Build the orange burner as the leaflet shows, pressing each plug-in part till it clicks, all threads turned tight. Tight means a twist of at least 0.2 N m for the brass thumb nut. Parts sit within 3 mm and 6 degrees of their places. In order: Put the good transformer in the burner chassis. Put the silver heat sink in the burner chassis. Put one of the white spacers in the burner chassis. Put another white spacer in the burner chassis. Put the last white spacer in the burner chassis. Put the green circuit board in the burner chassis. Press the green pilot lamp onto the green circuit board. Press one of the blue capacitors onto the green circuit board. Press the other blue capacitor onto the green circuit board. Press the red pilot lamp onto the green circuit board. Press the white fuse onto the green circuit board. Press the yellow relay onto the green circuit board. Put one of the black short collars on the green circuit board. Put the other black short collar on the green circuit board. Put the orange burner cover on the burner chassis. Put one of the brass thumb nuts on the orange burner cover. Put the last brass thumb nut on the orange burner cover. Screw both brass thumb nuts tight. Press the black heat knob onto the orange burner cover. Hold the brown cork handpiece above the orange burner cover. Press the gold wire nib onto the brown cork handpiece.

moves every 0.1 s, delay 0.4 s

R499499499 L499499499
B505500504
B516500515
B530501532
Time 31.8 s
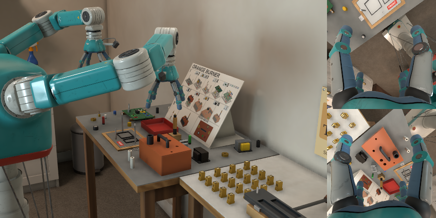C518 R503599575499600500440500580126t500427623i572500623m500572623r428500623e482556507 L432587648500600500561500420126t500573623i573500623m500427623r427500623e374545688

R502500504 L502500504 B543502545
L501500504 B552503552
R501499502 B555504554
B552505547
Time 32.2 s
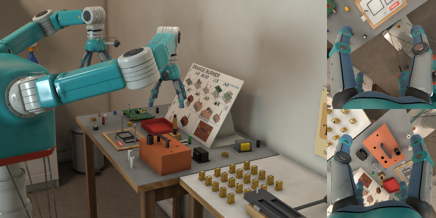C518 R510599589500600500436500577126t500427623i572500623m500572623r428500623e491556516 L435587658500600500565500424126t500573623i573500623m500427623r427500623e375545693

B546506532
B535508514
R499498496 L499498496 B519509496
hold
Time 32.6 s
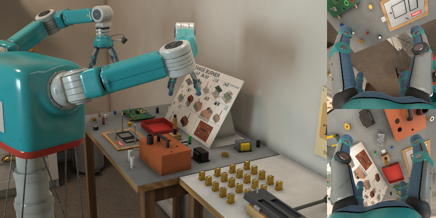C518 R523599628499600499424500565126t500427623i572500623m500572623r428500623e518556556 L437588682500600500577500436126t500573623i573500623m500427623r427500623e370545708

L497496493
hold
R500500504
hold
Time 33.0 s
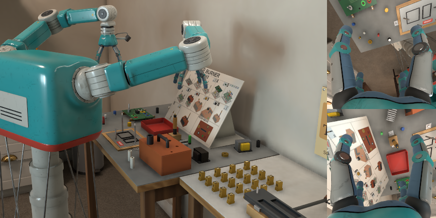C518 R528599639499600499422500562126t500427623i572500623m500572623r428500623e525556567 L440588691500600499579500438126t500573623i573500623m500427623r427500623e373545715

hold
hold
hold
hold
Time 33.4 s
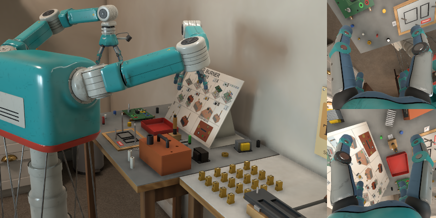C518 R528599638499600499422500562126t500427623i572500623m500572623r428500623e524556566 L440588690500600500579500438126t500573623i573500623m500427623r427500623e373545715

hold
R507492495500499500500t500508500i492500500m500492500r508500500 Lt500492500i491500500m500509500r509500500 B500500499
R519486493t500512500i488500500m500488500r512500500 Lt500488500i488500500m500512500r512500500
R531481488500498500500t500511500i489500500m500489500r511500500 Lt500489500i489500500m500511500r511500500
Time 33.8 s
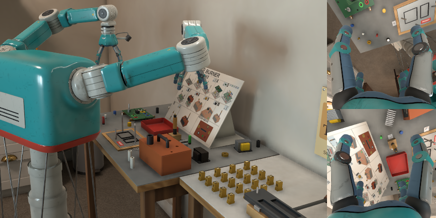C518 R527599639499600499422500562126t500427623i572500623m500572623r428500623e525556567 L440588691500600500579500439126t500573623i573500623m500427623r427500623e373545715

R542481486500496500500t500509499i490500499m500490499r510500499 Lt500491499i490500499m500510499r510500499
R547483484500496500500t500506500i490500500m500490500r510500500 Lt500494500i489500500m500511500r511500500
R547485482500496499500t500505500i489500500m500489500r511500500 Lt500495500i489500500m500511500r511500500
R548489481500496499500t500505500i488500500m500488500r512500500 L499498498t500495500i488500500m500512500r512500500
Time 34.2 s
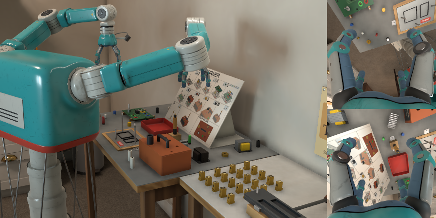C518 R535594635499600499420500561110t500438624i562500624m500562624r438500624e524555565 L439587690500600500579500439111t500562623i562500624m500438624r438500623e372545714

R549495483500496499500t500506500i490500500m500490500r510500500 Lt500494500i488500500m500512500r512500500
R548504484500496499500t500508500i496500500m500496500r504500500 Lt500492500i495500500m500505500r505500500
R546512484501496500500t500508500i497500500m500497500r503500500 Lt500491500i495500500m500505500r505500500
R539525486501497500500t500499500i495500499m500495499r505500499 Lt500491500i497500500m500503500r503500500
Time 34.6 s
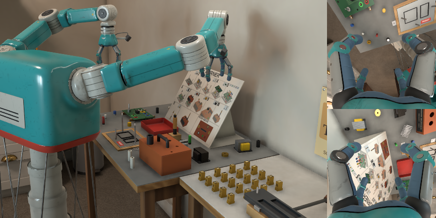C518 R557588628499600500417500556092t500445623i550500623m500550623r450500623e524555567 L440587690500600500579500439092t500555623i550500623m500450623r450500623e373545714

R531536489500498499500t500512499i475500495m500475495r525500495 Lt500500499i494500499m500506499r506500499
R519544493t500503500i499500500m500499500r501500500 Lt500486498i475500494m500525494r525500494
R509549496t500504500 Lt500495499i494500499m500506499r506500499
R503550498 Lt500480496i479500494m500521494r521500494
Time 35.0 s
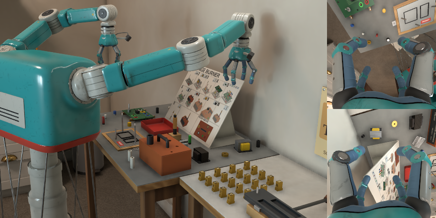C518 R577595622499600500414499551078t500453623i544500623m500544623r456500623e525559575 L440587690500600500579500439075t500546623i543500623m500457623r457500623e373545714

R500549500 Lt500504501i513500502m500487502r487500502
R499544501 L499499500
R499537500 Lt500510502i516500503m500484503r484500503
R499526499i501500500m500501500r499500500
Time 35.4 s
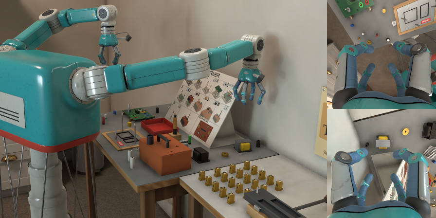C518 R582616620500600500414500550071t500457623i541500623m500541623r459500623e527568573 L440587690500600500579500439051t500536622i529500621m500471621r471500621e373545715

R499516499
R500507500
R500502500500499500500
hold
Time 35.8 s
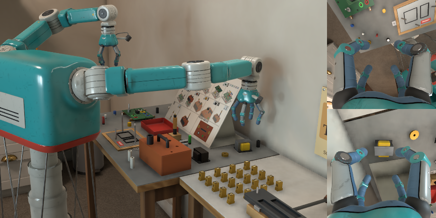C518 R582634620500600500414500550073t500457623i543500623m500543623r457500623e528576572 L440588690500600500579500439068t500541623i540500623m500460623r460500623e373545715

R499498499
hold
hold
hold
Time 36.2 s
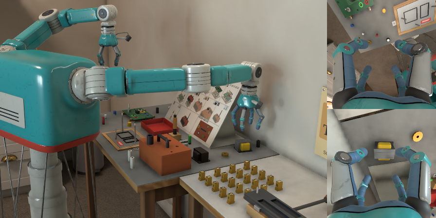C518 R582636620500600500413500549073t500457623i543500623m500543623r457500623e528577572 L440588690500600500579500439069t500541623i541500623m500459623r459500623e373545715

R499497499 L499498499
L498497498
hold
hold
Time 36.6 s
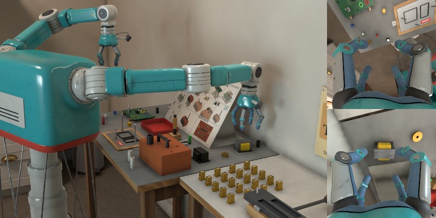C518 R582636620500600500413500550073t500457623i543500623m500543623r457500623e528577572 L440588690500600500579500439069t500541623i541500623m500459623r459500623e373545715

hold
R496505500500501500500
R492513500
R494521499
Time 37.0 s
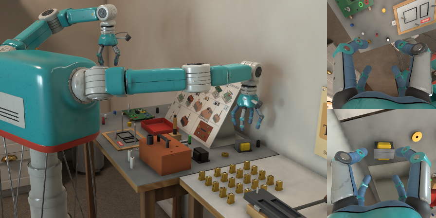C518 R582635620500600500413500550073t500457623i543500623m500543623r457500623e528577572 L440587690500600500579500439069t500541623i541500623m500459623r459500623e373545715

R498526499
R499529500
R500528500
R500520500
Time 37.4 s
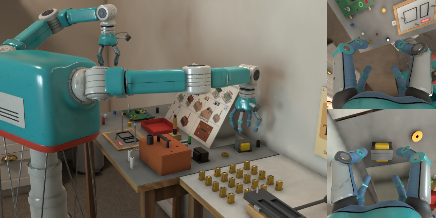C518 R580641620500600500414500550073t500457623i543500623m500543623r457500623e528579570 L440587690500600500579500439069t500541623i541500623m500459623r459500623e373545715

R499511499
hold
hold
hold
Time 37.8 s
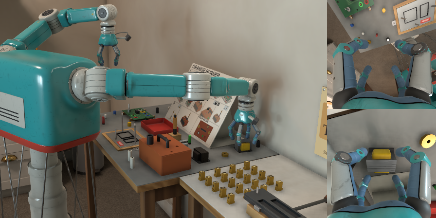C518 R580653620500600500414500550073t500457623i543500623m500543623r457500623e528585572 L440587690500600500579500439069t500541623i541500623m500459623r459500623e373545715

R500499500t500505500i495500500m500495500r505500500
hold
Rt500505500i495500500m500495500r505500500
R499498499t500505500i495500500m500495500r505500500
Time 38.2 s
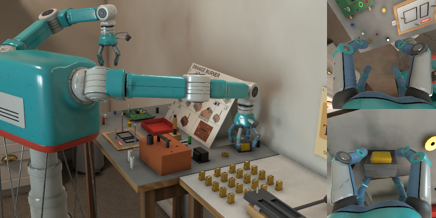C518 R580654620500600500414500550073t500457623i543500623m500543623r457500623e528585572 L440587690500600500579500439069t500541623i541500623m500459623r459500623e373545715

Rt500505500i495500500m500495500r505500500
Rt500506500i495500500m500495500r505500500
Rt500506500i495500500m500495500r505500500
Rt500500499i495500500m500495500r501500500
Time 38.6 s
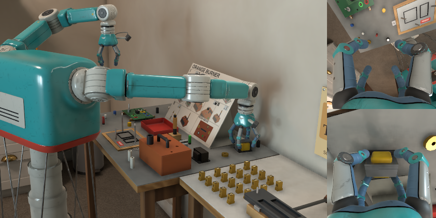C518 R580655620500600500414500550062t500463623i538500623m500538623r462500623e528586572 L440587690500600500579500439069t500541623i541500623m500459623r459500623e373545715

Rt500502499i498500499m500498499r502500499
Rt500516495i479500493m500479493r522500493
Rt500530487i462500480m500462480r540500480
Rt500537479i453500468m500454468r548500468
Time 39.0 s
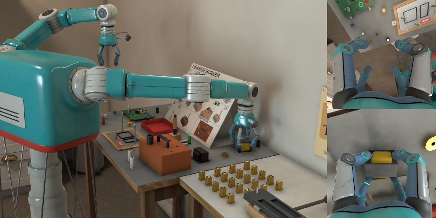C518 R580655620500600500414500550055t500466624i535500624m500534624r465500624e528586572 L440587690500600500579500439069t500541623i541500623m500459623r459500623e373545715

Rm500455469
Rt500535480i455500469
Rr545500469
hold
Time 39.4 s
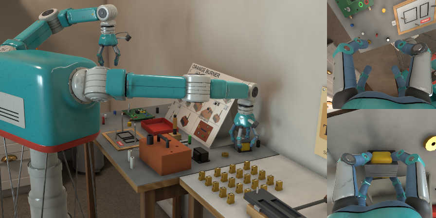C518 R580655620500600500414500550049t500468623i531500622m500531622r468500623e528586572 L440587690500600500579500439069t500541623i541500623m500459623r459500623e373545715

hold
hold
hold
hold
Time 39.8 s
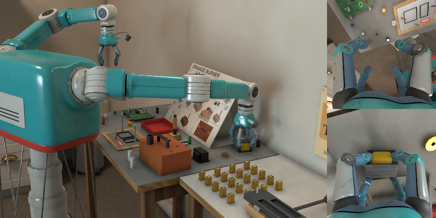C518 R580655620500600500414500550049t500469622i531500622m500531622r468500622e528586572 L440587690500600500579500439069t500541623i541500623m500459623r459500623e373545715

R499491500
R499480499
R500464499
R499448499
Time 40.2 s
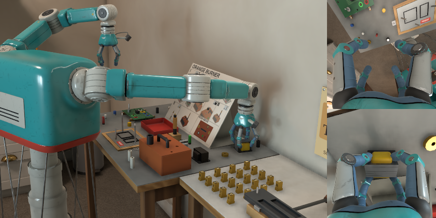C518 R580655620500600500414500550049t500469622i531500622m500531622r468500622e528586572 L440587690500600500579500439069t500541623i541500623m500459623r459500623e373545715

R499441499
R499441499
R499442499
R499442499
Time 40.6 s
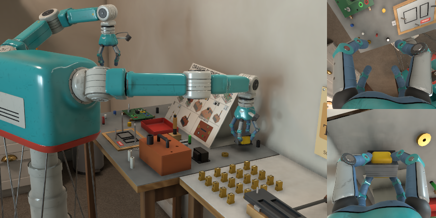C518 R580642620500600500414500550049t500469622i531500622m500531622r468500622e528579570 L440587690500600500579500439069t500541623i541500623m500459623r459500623e373545715

R495443501500498500500
R489445503500496500500e494474503
R479450505500492500500
R467457508500487500500
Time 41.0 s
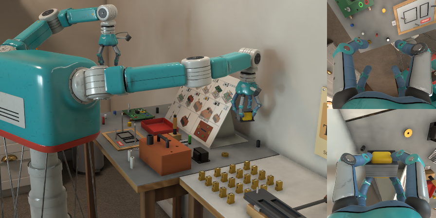C518 R580617620500600500414500550049t500469622i531500622m500531622r468500622e527569570 L440587690500600500579500439069t500541623i541500623m500459623r459500623e373545715

R457469511500482499500
R450482513500479499500
R448493514500479500500
R447500515500479501500
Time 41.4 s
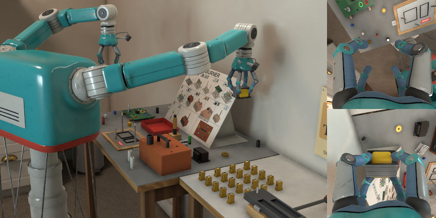C518 R572596622500600500408500539049t500469622i531500622m500531622r468500622e525559569 L440587690500600500579500439069t500541623i541500623m500459623r459500623e373545715

R448506515500478501500
R448511515500478500500
R449514514500479500500
R450516514501479500500
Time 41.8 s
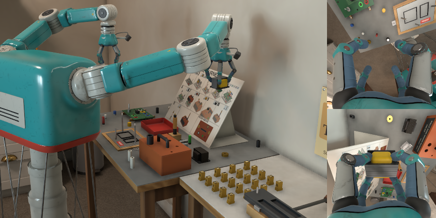C518 R547593630500600500400500504049t500469622i531500622m500531622r468500622e525557563 L440587690500600500579500439069t500541623i541500623m500459623r459500623e373545715

R451518514500480501500
R451519514500480501500e501503515
R452520514500480500500
R453521513500480500500
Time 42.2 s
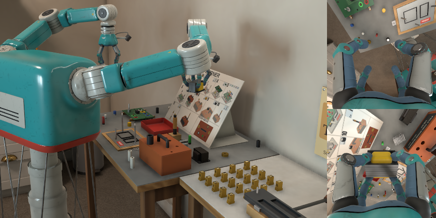C518 R527600635500600500403501475049t500469622i531500622m500531622r468500622e525559564 L440587690500600500579500439069t500541623i541500623m500459623r459500623e373545715

R454523513500481500500
R455524513500481500500
R455525513500481500500
R455526512501482501500
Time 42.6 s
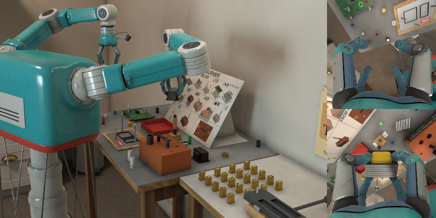C518 R506610642500600500415500447049t500469622i531500622m500531622r468500622e526561572 L440587690500600500579500439069t500541623i541500623m500459623r459500623e373545715

R456527512500482501500
R457528512500482500500
R458530512500483500500
R460531511500483500500
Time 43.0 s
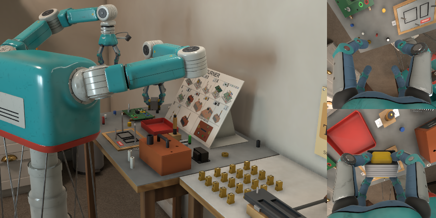C518 R486623647500600500434500425049t500469622i531500622m500531622r468500622e525568586 L440587690500600500579500439069t500541623i541500623m500459623r459500623e373545715

R465531510500485500500e485520531
R471529508501489500500e486518525
R481524504501493500500e490515516
R491518501500496500500e495513507
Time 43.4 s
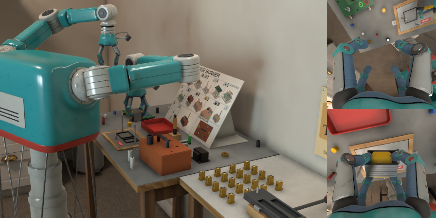C518 R466639653500600499459499409049t500469622i531500622m500531622r468500622e519577602 L440587690500600500579500439069t500541623i541500623m500459623r459500623e373545715

R498509500e498507502
R499502500e500502500
Re501500499
hold
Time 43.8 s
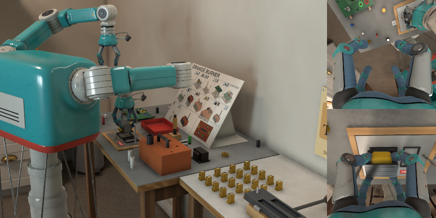C518 R459650655500600500468500405049t500469622i531500622m500531622r468500622e514584610 L440587690500600500579500439069t500541623i541500623m500459623r459500623e373545715

hold
R500495496
R501494494
R501495495t500534482i455499469r545499469
hold
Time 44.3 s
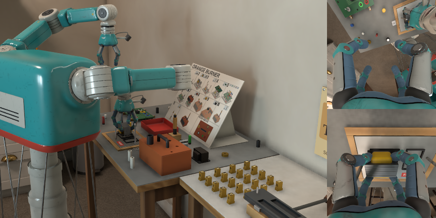C518 R459651655500600500468500405049t500469622i531500622m500531622r468500622e514585610 L440587690500600500579500439069t500541623i541500623m500459623r459500623e373545715

R499499499
R499501500
R499501499
R499500499
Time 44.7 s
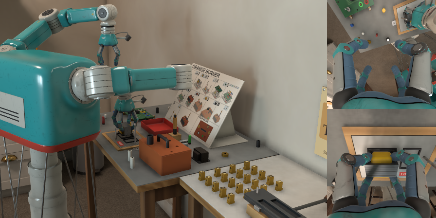C518 R460650654500600500468500405049t500469622i531500622m500531622r468500622e515584609 L440587690500600500579500439069t500541623i541500623m500459623r459500623e373545715

R499500499t500534481i455499469r545499469
R500501499i455499469r545499469
R500501499i455499469r545499469
Ri455499469r545499469
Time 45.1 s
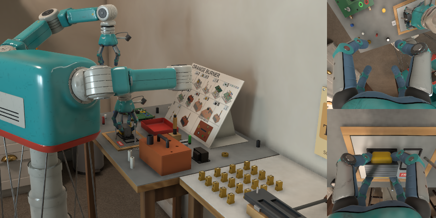C518 R460651654500600500468500405049t500469622i531500622m500531622r468500622e515585609 L440587690500600500579500439069t500541623i541500623m500459623r459500623e373545715

Ri455499469r545499469
Ri455499469r545499469
Ri455499469r545499469
R501497499i455499469r545499469
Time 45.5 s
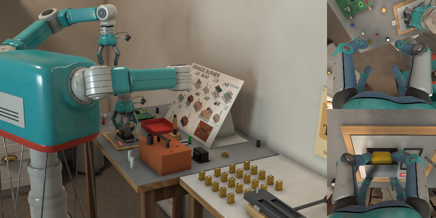C518 R459651654500600500468500405049t500469622i531500622m500531622r468500622e515585609 L439587690500600500579500439069t500541623i541500623m500459623r459500623e373545715

R501494499i455499469r545499469
R500493499i455499469r545499469
Ri455499469r545499469 L499498499
R498497499i455499469r545499469
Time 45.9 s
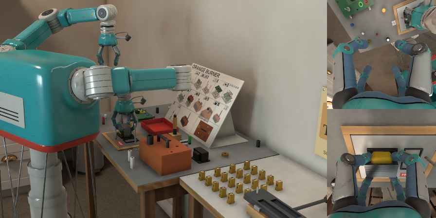C518 R459651654500600500468500405049t500469622i531500622m500531622r468500622e515585609 L439587690500600500579500439069t500541623i541500623m500459623r459500623e373545715

R499500499i455499469r545499469
R499502499i455499469r545498469
R499502500i455498469r545498469
Rt500534482i455498469r545498469
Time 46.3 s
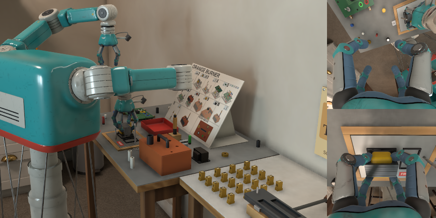C518 R460651654500600500468500405049t500469622i531500622m500531622r468500622e515585609 L440587690500600500579500439069t500541623i541500623m500459623r459500623e373545715

Ri455498469r545498469
Ri455498469r545498469
Ri455498469r545498469
Ri455498469r545498469
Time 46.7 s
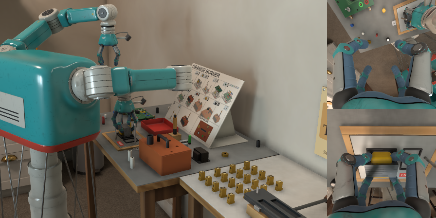C518 R459652653500600500468500405049t500469622i531500622m500531622r468500622e515585609 L440587690500600500579500439069t500541623i541500623m500459623r459500623e373545715

R500496500i455498469r545498469
R500491500i455498469r545498469
R500488500i455498469r545498469
R499487499i455498469r545498469
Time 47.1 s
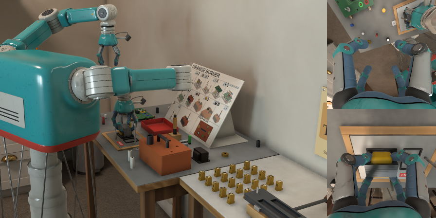C518 R459652654501600500468500405049t500469622i531500622m500531622r468500622e515585609 L440587690500600500579500439069t500541623i541500623m500459623r459500623e373545715

R499490499i455498469r545498469
Ri455498469r545498469
Ri455498469r545498469
Ri455498469r545498469
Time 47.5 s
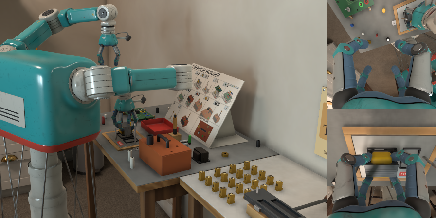C518 R460649654500600500468500405049t500469622i531500622m500531622r468500622e515584609 L440587690500600500579500439069t500541623i541500623m500459623r459500623e373545715

R499498499i455498469r545498469
R499502499i455498469r545498469
R499505499i455498469r545498469
R499505499i455498469r545498469
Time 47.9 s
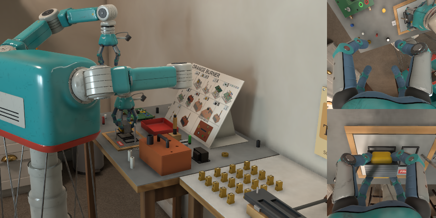C518 R459648654500600500468500405049t500469622i531500622m500531622r468500622e515583609 L440587690500600500579500439069t500541623i541500623m500459623r459500623e373545715

R499503499i455498469r545498469
R499501499i455498469r545498469
R500500499i455498469r545498469
R500500499i455498469r545498469
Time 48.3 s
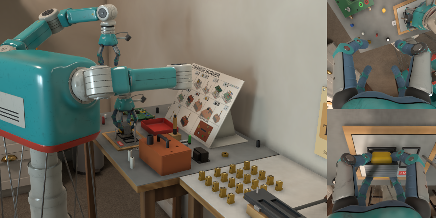C518 R459651654500600500468500405049t500469622i531500622m500531622r468500622e515585609 L440587690500600500579500439069t500541623i541500623m500459623r459500623e373545715

R500501499i455498469r545498469
Ri455498469r545498469
Ri455498469r545498469
Ri455498469r545498469
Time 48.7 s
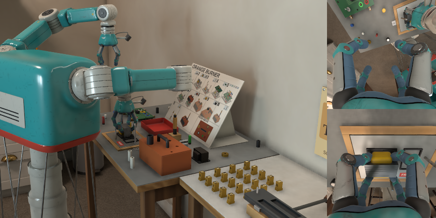C518 R459652654500600500468500405049t500469622i531500622m500531622r468500622e515585609 L440587690500600500579500439069t500541623i541500623m500459623r459500623e373545715

Ri455498469r545498469
R500500499i455498469r545498469
R500497499i455498469r545498469
R500494499i455498469r545498469
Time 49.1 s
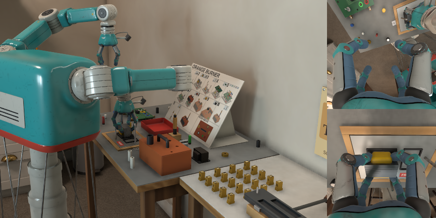C518 R459652654501600500468500405049t500469622i531500622m500531622r468500622e515585609 L440587690500600500579500439069t500541623i541500623m500459623r459500623e373545715

R499493499i455498469r545498469
Ri455498469r545498469
R499497500i455498469r545498469
R500500500i455498468r545498468
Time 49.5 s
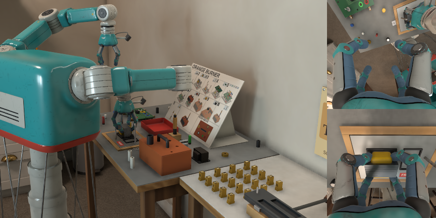C518 R460652653500600499468500405049t500469622i531500622m500531622r468500622e515585609 L440587690500600500579500439069t500541623i541500623m500459623r459500623e373545715

R499502499i455498468r545498468
R499502499i455498468r545498468
Ri455498469r545498469
Ri455498469r545498468
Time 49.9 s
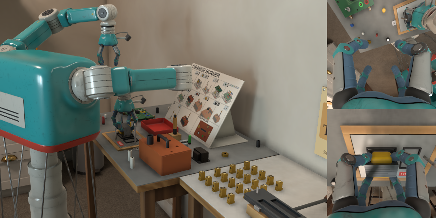C518 R459651654500600500468500405049t500469622i531500622m500531622r468500622e515585609 L440587690500600500579500439069t500541623i541500623m500459623r459500623e373545715

Ri455498469r545498468
Ri455498469r545498468
R499500499i455498469r545498468
R499497499i455498469r545498468
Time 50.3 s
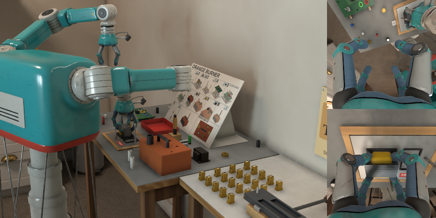C518 R459652654501600500468500405049t500469622i531500622m500531622r468500622e515586609 L440587690500600500579500439069t500541623i541500623m500459623r459500623e373545715

R499494499i455498469r545498468
R499493499i455498468r545498468
Ri455498468r545498468
R499497499i455498468r545498468
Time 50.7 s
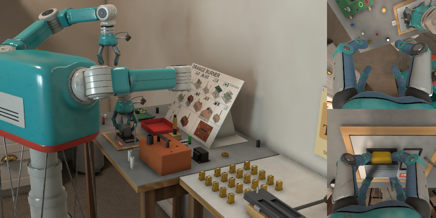C518 R459652653501600500468500405049t500469622i531500622m500531622r468500622e515585609 L440587690500600500579500439069t500541623i541500623m500459623r459500623e373545715

R499499500i455498468r545498468
R499502500i455497468r545498468
R499502499i455497468r545497468
R499501499t500533482i455497468r545497468
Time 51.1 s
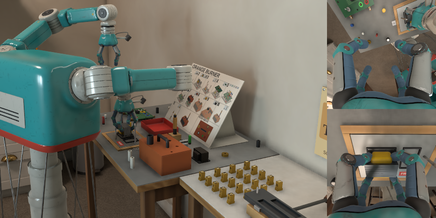C518 R459651653500600500468500405049t500469622i531500622m500531622r468500622e515585609 L440587690500600500579500439069t500541623i541500623m500459623r459500623e373545715

Ri455497468r545497468
Ri455497468r545497468
Ri455497468r545497468
Ri455497468r545497468
